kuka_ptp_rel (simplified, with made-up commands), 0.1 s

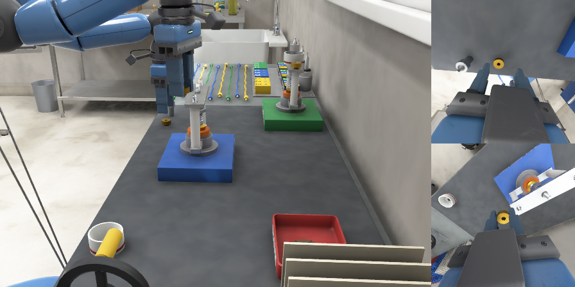R joints -13 30 83 0 -113 -144, 588 -95 1068, 1 0 -100, 38 93 1, 27. L joints 3 9 88 0 -98 -8, 492 238 924, 0 -1 -100, -9 -100 1, 57. Torso joints 831. Base. Camera 705 -886 1288, -6 92 -39, 100 6 -1

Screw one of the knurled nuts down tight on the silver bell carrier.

R: PTP_REL {A1 -0.75, A2 1.07, A3 -1.88, A4 -0.06, A5 0.98, A6 -6.33}
R: GRIP(17.2)
L: PTP_REL {A1 0.24, A2 -0.55, A3 0.14, A4 -0.35, A5 0.66, A6 0.87}
